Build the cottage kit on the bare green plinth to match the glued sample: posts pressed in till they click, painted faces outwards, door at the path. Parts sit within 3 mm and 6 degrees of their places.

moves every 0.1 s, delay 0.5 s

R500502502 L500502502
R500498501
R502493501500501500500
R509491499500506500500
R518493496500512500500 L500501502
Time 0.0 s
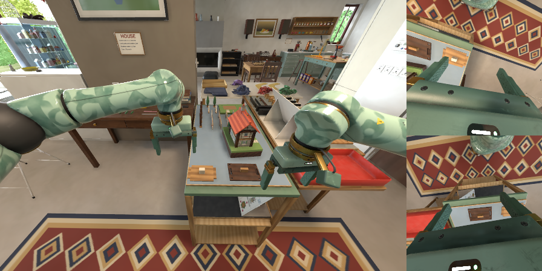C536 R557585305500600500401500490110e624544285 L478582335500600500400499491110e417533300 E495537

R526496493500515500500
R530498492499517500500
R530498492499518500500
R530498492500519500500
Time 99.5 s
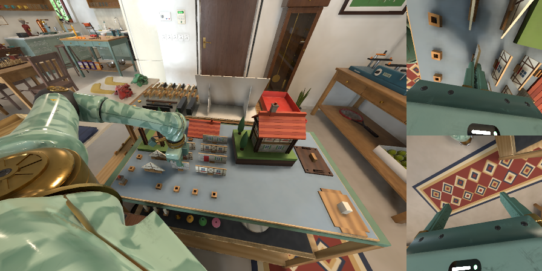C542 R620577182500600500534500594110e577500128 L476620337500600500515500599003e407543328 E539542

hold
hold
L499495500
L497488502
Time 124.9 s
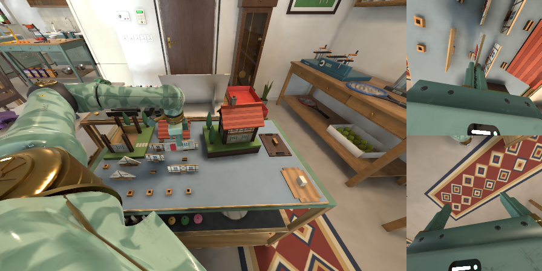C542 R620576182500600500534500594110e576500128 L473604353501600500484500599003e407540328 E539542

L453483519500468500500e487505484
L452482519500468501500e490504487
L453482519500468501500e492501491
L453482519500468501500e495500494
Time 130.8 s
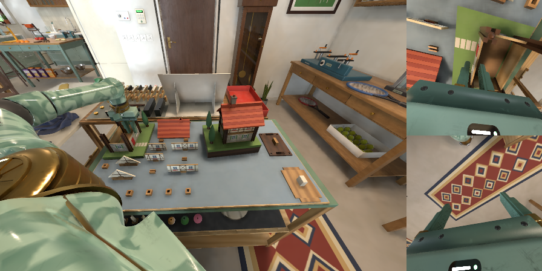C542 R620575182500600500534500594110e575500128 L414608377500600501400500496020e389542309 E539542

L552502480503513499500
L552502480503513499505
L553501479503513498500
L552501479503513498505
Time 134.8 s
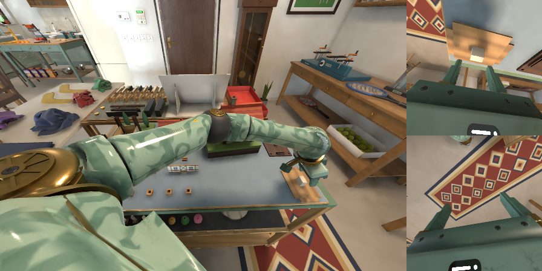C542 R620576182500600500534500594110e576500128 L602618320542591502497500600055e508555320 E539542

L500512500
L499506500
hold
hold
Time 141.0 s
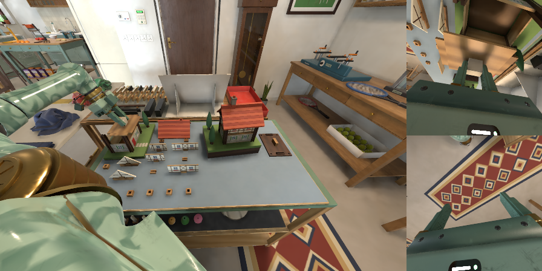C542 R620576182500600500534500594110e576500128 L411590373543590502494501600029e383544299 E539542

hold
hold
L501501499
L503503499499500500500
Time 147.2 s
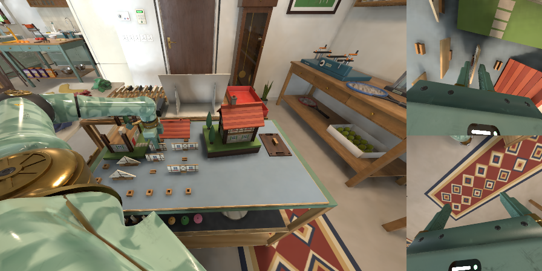C542 R620576182500600500534500594110e576500128 L444622365500600500496500600020e396542318 E539542

hold
hold
L500498499
L500494499
L500488500
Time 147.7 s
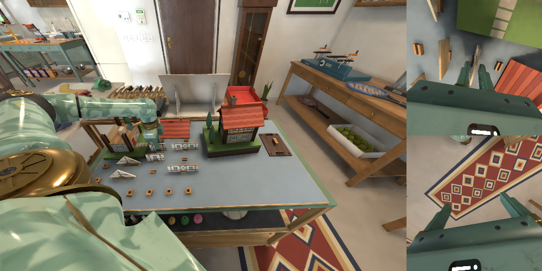C542 R620576182500600500534500594110e576500128 L445623365500600500496500600009e396542318 E539542

L500483500
L499482500
L499486500
L500492499
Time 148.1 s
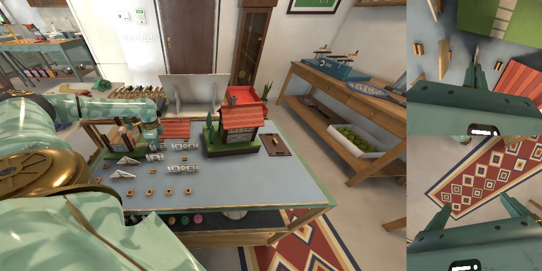C542 R620576182500600500534500594110e576500128 L445623365500600500496500600003e396542318 E539542

hold
L500499500
hold
hold
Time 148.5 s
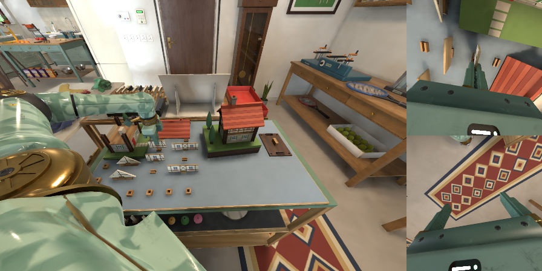C542 R620576182500600500534500594110e576500128 L445616365500600500496500600003e395541317 E539542

L500494500
L499487500500498500500
L494481501500491500500
L489478503500482500500
L484482504500474500500
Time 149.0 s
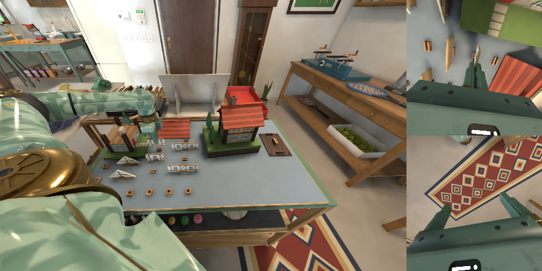C542 R620576182500600500534500594110e576500128 L445614365500600500496500600003e394541316 E539542

L481488505500469500500
L479491505500467500500
L480492505500467500500
L480492506500466500500
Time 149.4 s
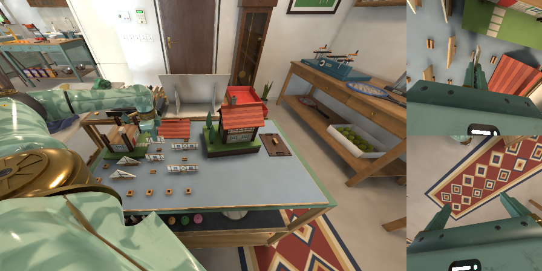C542 R620576182500600500534500594110e576500128 L444610365500600500490500600003e393540315 E539542

L480492506500466500500
L480492506500467500500
L481492507500467500500e497501496
L481492508500467500500e498502497
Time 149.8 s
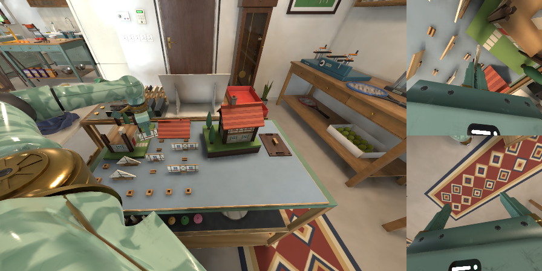C542 R620576182500600500534500594110e576500128 L436603367500600500449500586003e391539311 E539542

L482492509500467500500
L483492509500466500500
L484492510500467500500
L484492511500467500500
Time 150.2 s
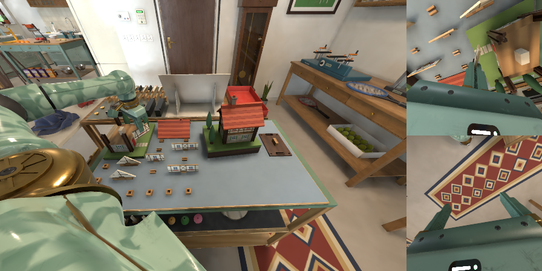C542 R620576182500600500534500594110e576500128 L428600370500600500414500551003e389538309 E539542

L484492512500467500500
L485492513500467500500
L486492513500466500500
L486492514501466500500
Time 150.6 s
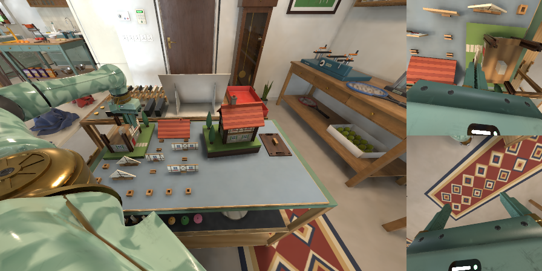C542 R620575182500600500534500594110e576500128 L420597374500600500400500503003e388538308 E539542

L486491515501467500500
L487491516500467500500
L487492516500466500500
L488493516500467501500
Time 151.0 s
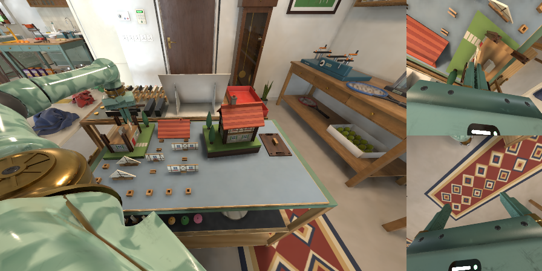C542 R620575182500600500534500594110e576500128 L413593379500600500411500455003e390537310 E539542

L487492516500467501500
L489493514500470500500
L490496512501474500500
L494502508501483501500
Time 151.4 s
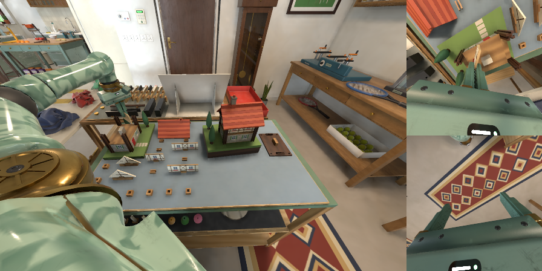C542 R620575182500600500534500594110e576500128 L407590386501600500444500417003e393537315 E539542

L497506504500492501500
L498505501
L499502500
L500500500
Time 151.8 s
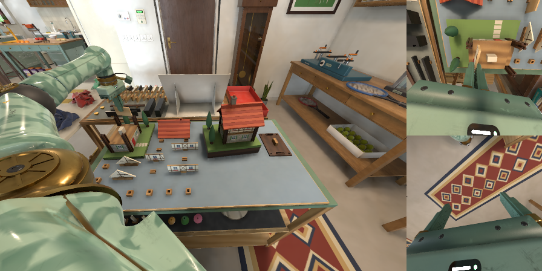C542 R620575182500600500534500594110e576500128 L402587392501600499489499401003e398539320 E539542

hold
L500500500
L498502500
L497504500
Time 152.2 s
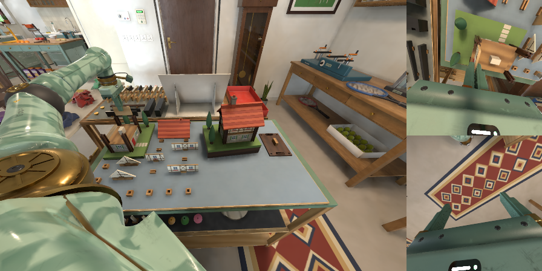C542 R620575182500600500534500594110e576500128 L400588394500600500506500400003e400539323 E539542

L498505500
L499506500
L499505500
L500504499
L500502499
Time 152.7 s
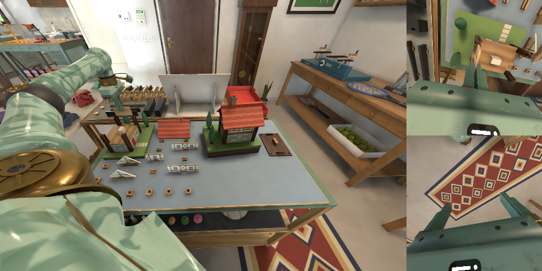C542 R620575182500600500534500594110e576500128 L399589395500600500506500400003e400540323 E539542

hold
hold
hold
L500506500
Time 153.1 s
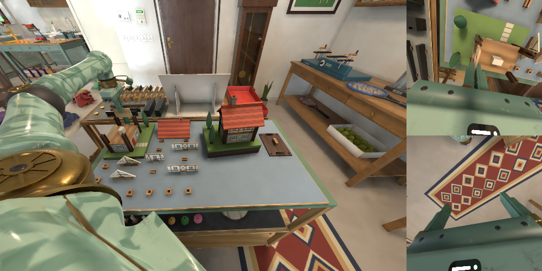C542 R620575182500600500534500594110e576500128 L399591395500600500506500400003e400540323 E539542

L500513500
L500519500
L500521500
L500517500
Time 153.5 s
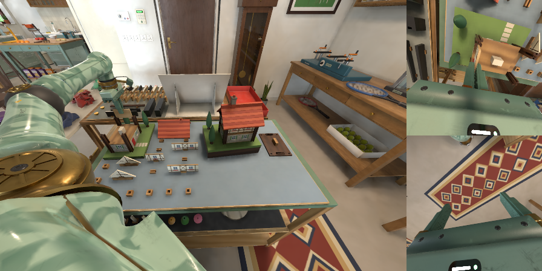C542 R620575182500600500534500594110e576500128 L399592395500600500506500400003e400540322 E539542

L500511500
L500507500
L500505499
hold
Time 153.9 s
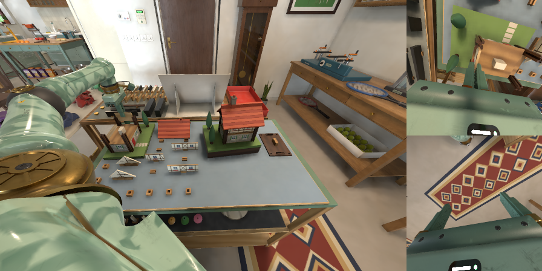C542 R620575182500600500534500594110e576500128 L399598395500600499506499400003e400541322 E539542

L500501500
hold
hold
L500501500500500500514
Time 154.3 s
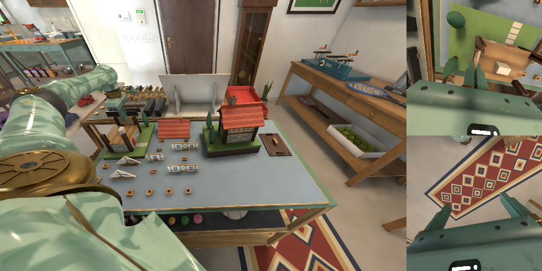C542 R620575182500600500534500594110e576500128 L399603395500600500506500400003e401542323 E539542

L500501500500500500513
hold
hold
L500498500
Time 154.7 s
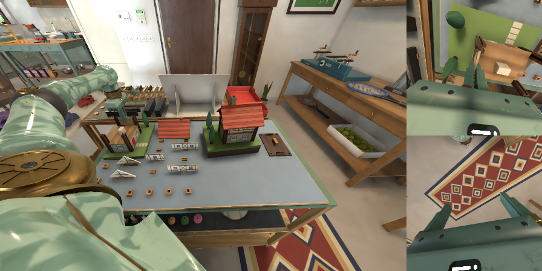C542 R620575182500600500534500594110e576500128 L399603395500600500506500400003e401542323 E539542

L500493500
L500488499
L500481498500502500500
L502477497500505500503
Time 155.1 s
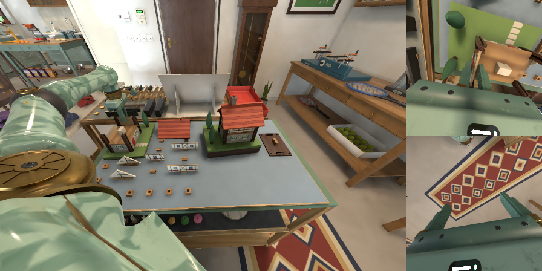C542 R620575182500600500534500594110e576500128 L399604395499600500506500400016e401542323 E539542

L507481493500514500500
L512490488500524500506
L515494485500530500500
L516495483500532500503
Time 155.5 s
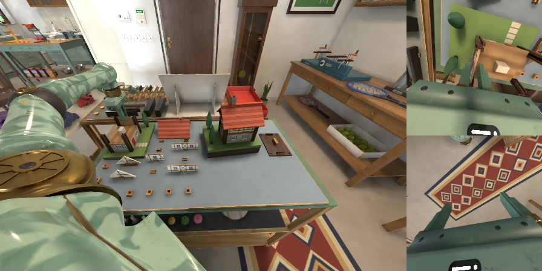C542 R620575182500600500534500594110e576500128 L399600394500600500505500400016e400541322 E539542

L517496483500533500500
L517497483499534500503
L517498483499534500500
L517499483499534500500
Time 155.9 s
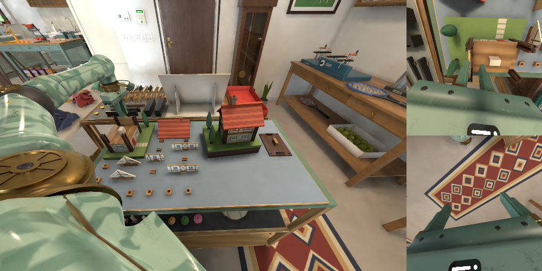C542 R620575182500600500534500594110e576500128 L403593391499600500480500402022e397539319 E539542

L517500483500534500500e493499491
L517502483500533499500e494500492
L517504483499533499500e495501493
L517505483499533500505
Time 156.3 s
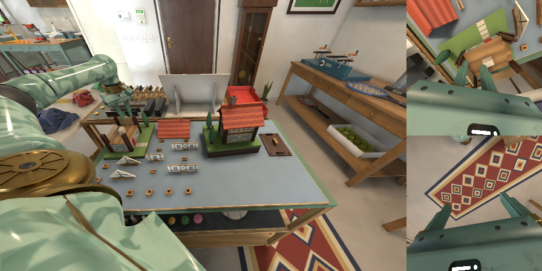C542 R620575182500600500534500594110e576500128 L410592384499600501435500424028e393536314 E539542

L517507484500533500500
L517508483500533500500
L516509483499533500500
L517509484499533500505
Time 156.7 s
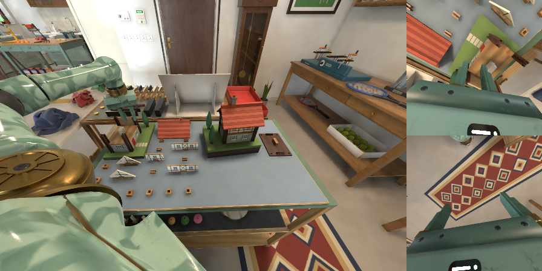C542 R620575182500600500534500594110e576500128 L417592376500600501406500465028e389535310 E539542

L517509484500533500505
L517509483500533500497
L517509483500533500500e499504499
L517509483500533500500e499505499
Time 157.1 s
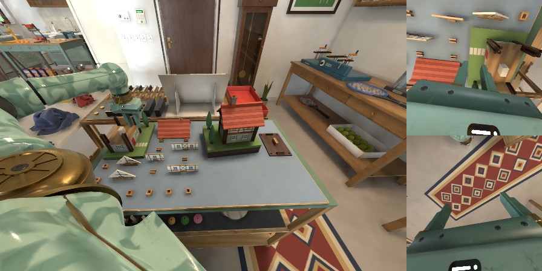C542 R620575182500600500534500594110e576500128 L425595369500600501401500514028e388535307 E539542

L517509483499533500500
L516509483499533500500
L517509483500533500500
L516510484500532500500
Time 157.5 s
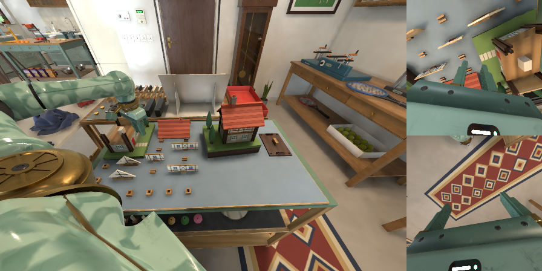C542 R620575182500600500534500594110e576500128 L432599362500600501420500560030e387535306 E539542

L514516486500528500500
L511522490500521500500
L506521494500512500500
L502515497
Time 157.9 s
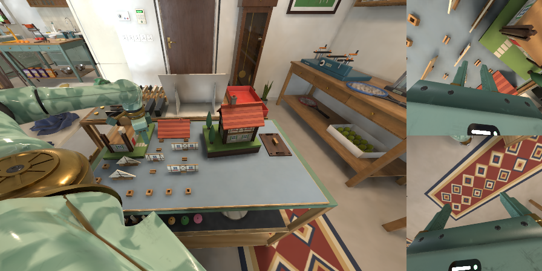C542 R620575182500600500534500594110e576500128 L439603355500600500458500591030e387536306 E539542

L500507499500501500500
L500502500
hold
hold
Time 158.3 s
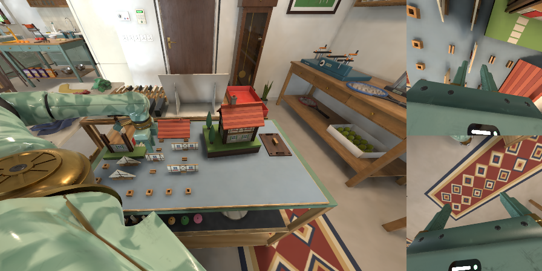C542 R620575182500600500534500594110e576500128 L445611350500600500495500600030e388537308 E539542

L500503499
L500507499500499500493
L500514499
L499518499500500500497
L499515499
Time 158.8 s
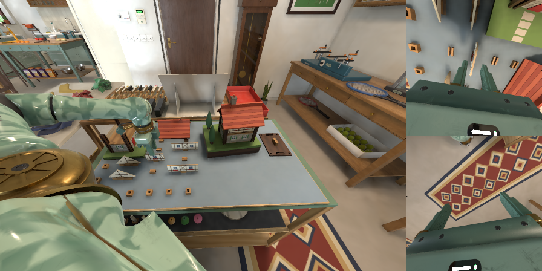C542 R620575182500600500534500594110e576500128 L445614349500600500497500600030e389537309 E539542

L500510500
hold
hold
hold
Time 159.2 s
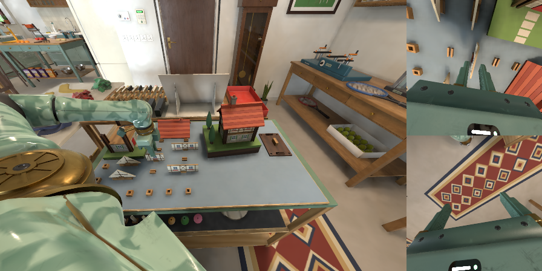C542 R620575182500600500534500594110e576500128 L445618349500600500496500600023e390538310 E539542

L500500500500500500480
hold
hold
hold
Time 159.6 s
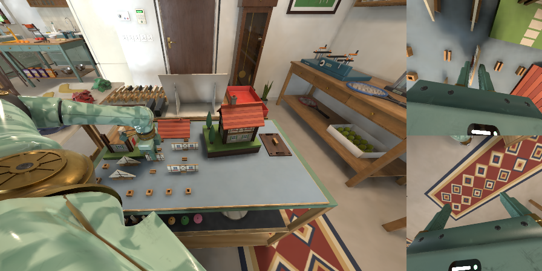C542 R620575182500600500534500594110e576500128 L445623349500600500496500600020e391539311 E539542

L500498500
L500495500
L500489499
L500482499
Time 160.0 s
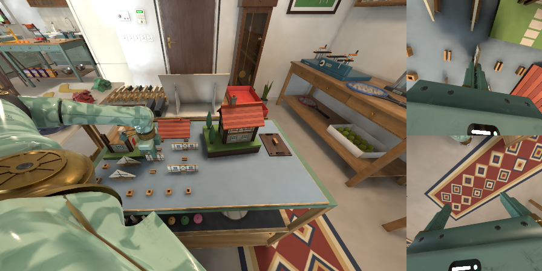C542 R620575182500600500534500594110e576500128 L445622349500600500496500600003e391539311 E539542

L500481500e496500495
L500486500e497502496
L500492500
hold
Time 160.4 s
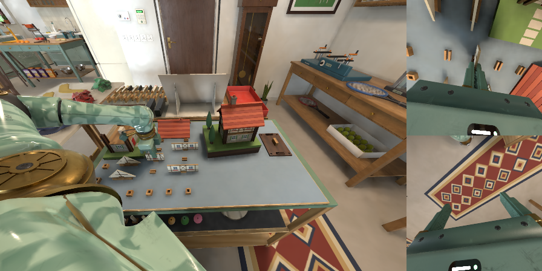C542 R620575182500600500534500594110e576500128 L445622349500600500496500600003e390538311 E539542

hold
hold
L499495500
L499488500
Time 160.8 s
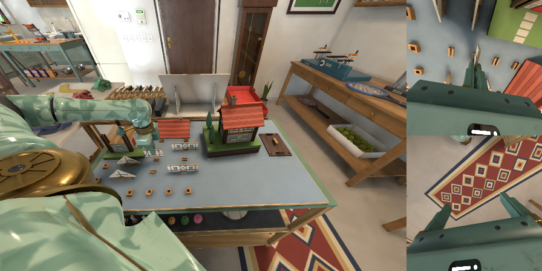C542 R620575182500600500534500594110e576500128 L445615349500600500496500600003e389538309 E539542

L496476501
L492467501
L483462503500499500500
L474461506
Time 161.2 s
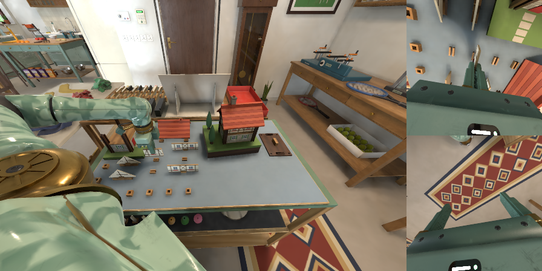C542 R620575182500600500534500594110e576500128 L445614349500600500496500600003e389538309 E539542

L466464508
L461470509e490498480
L456476510e492500482
L453482511e494500485
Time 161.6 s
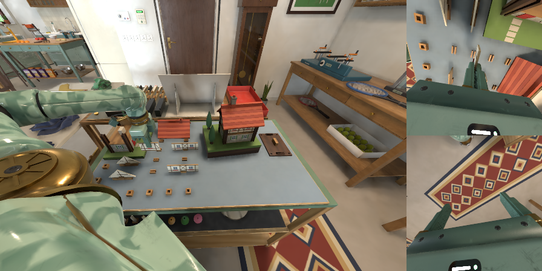C542 R620575182500600500534500594110e576500128 L443603349500600500496500600003e387537306 E539542

L452490512500499501500e495500487
L453497511e496501490
L459502510e497503493
L467505507
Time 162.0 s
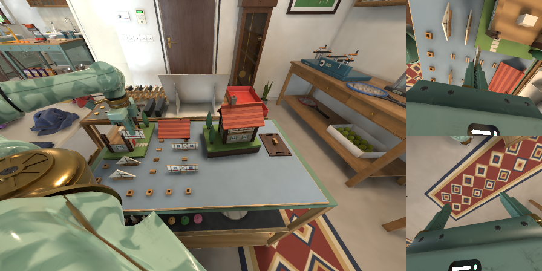C542 R620575182500600500534500594110e576500128 L428588353500600500496500600003e383534297 E539542

L480508504
L492509502
L498506501
hold
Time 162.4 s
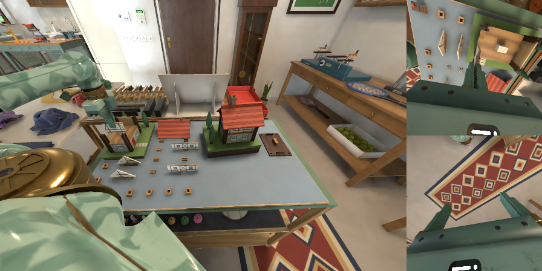C542 R620575182500600500534500594110e576500128 L408585358500600500495500600003e380535291 E539542

hold
L501501500
L502503500499499499500
L503504500
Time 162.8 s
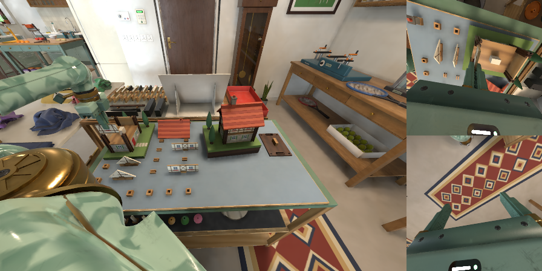C542 R620576182500600500534500594110e576500128 L401588359500600500495500600003e380536290 E539542

L503504501
L502504500
L500505500
L500504500
L500503500
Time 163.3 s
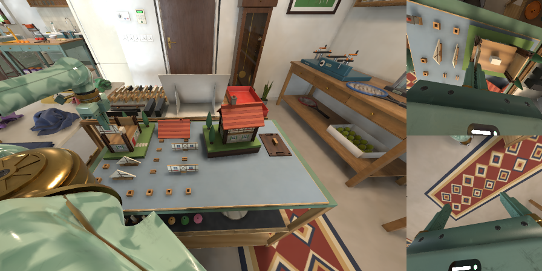C542 R620576182500600500534500594110e576500128 L401589360500600500494500600003e380536290 E539542

hold
hold
hold
L500506500
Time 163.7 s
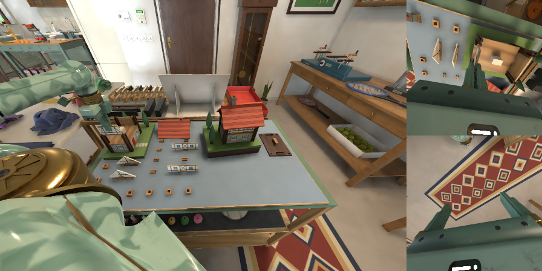C542 R620576182500600500534500594110e576500128 L402591360500600499494501600003e380537291 E539542

L500513500
L500519500
L500521500500501501500e500507500
L500517500
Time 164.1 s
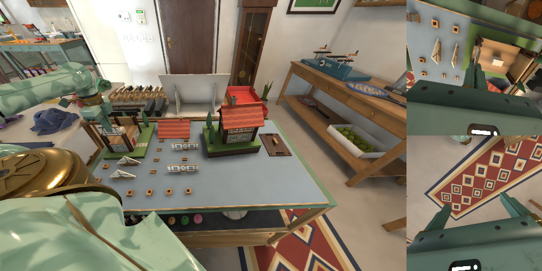C542 R620576182500600500534500594110e576500128 L402592360500600499494501600003e380537291 E539542

L500511500
L500507499
L500506499
L500503500
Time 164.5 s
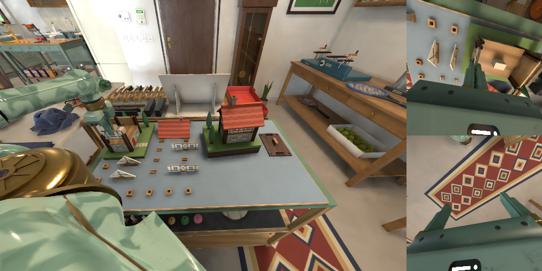C542 R620575182500600500534500594110e576500128 L402598360500600499494501600003e380537291 E539542

hold
hold
L500502500500500500514
L500502500500500500513
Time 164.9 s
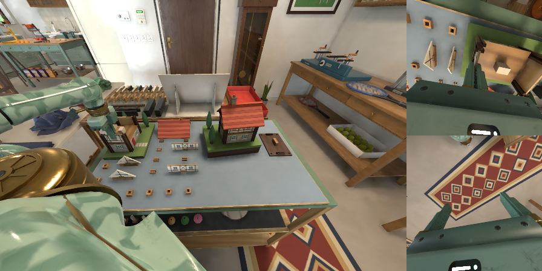C542 R620575182500600500534500594110e576500128 L402603360499600499495501600003e380539292 E539542

hold
hold
L500498500
L499493500
L500487500500500500504
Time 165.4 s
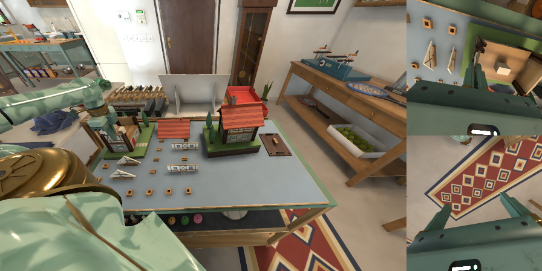C542 R620575182500600500534500594110e576500128 L402603360500600499495501600016e380539292 E539542

L503480499
L508476500
L521482502
L535491504500500500507e506499515
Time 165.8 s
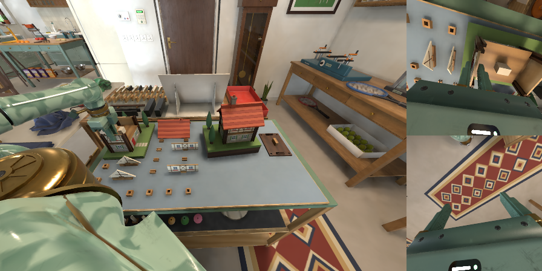C542 R620575182500600500534500594110e576500128 L402603360500600499495501600016e380539292 E539542

L546496504e509501521
L553497505500500499503e512501526
L555502505e516502531
L555507505
